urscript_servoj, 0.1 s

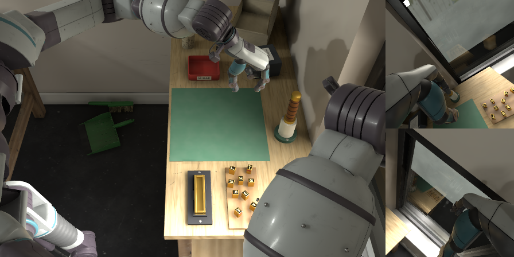R joints 97 48 -60 94 -114 91 -141, 756 -277 590, 0 0 -100, 100 0 0, 119, tips 21 -14 152, 30 130 154, 6 130 155. L joints 67 53 -52 115 53 -82 44, 665 211 351, -1 0 -100, -99 15 1, 29, tips 22 -21 153, 23 -87 155, 8 -55 93. Torso joints 567. Base. Camera 344 -610 1244, 12 61 -78, 98 -18 1
servoj([1.6922, 0.8426, -1.0542, 1.6334, -1.9848, 1.5969, -2.4694]) # right
rq_move(0) # right
set_thumb([0.021, -0.014, 0.152]) # right
set_index([0.030, 0.130, 0.154]) # right
set_middle([0.006, 0.130, 0.155]) # right
servoj([1.1630, 0.9166, -0.9104, 2.0157, 0.9234, -1.4389, 0.7616]) # left
rq_move(193) # left
set_thumb([0.022, -0.021, 0.153]) # left
set_index([0.023, -0.087, 0.155]) # left
set_middle([0.008, -0.055, 0.093]) # left
set_torso([0.567])
set_base([0.000, 0.000, 0.0000])

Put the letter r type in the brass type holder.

servoj([1.1058, 0.8773, -0.9609, 1.9585, 0.8494, -1.3340, 0.7298]) # left
rq_move(215) # left
set_thumb([0.022, -0.031, 0.153]) # left
set_index([0.023, -0.084, 0.155]) # left
set_base([0.000, 0.000, 0.0001])
